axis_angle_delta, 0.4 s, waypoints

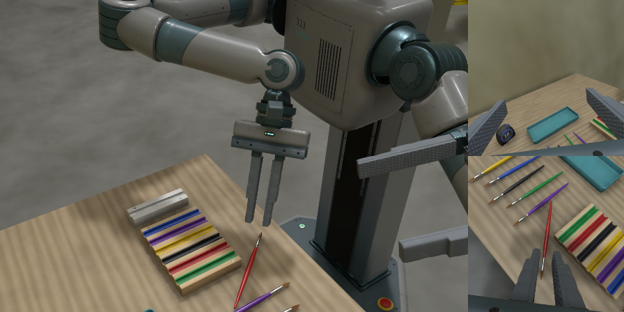R 436 224 923, 39 32 -86, 65 -76 0, 20. L 455 487 1165, 87 -44 -22, -46 -89 -4, 128. Camera 818 734 1536, -44 -67 -60, -84 54 0

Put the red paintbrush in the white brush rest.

right position: -0.1 0.0 -5.4; rotation: 0.98 -0.02 0.17 0.2
left position: 0.0 0.0 0.0; rotation: 0.64 -0.76 -0.01 0.1
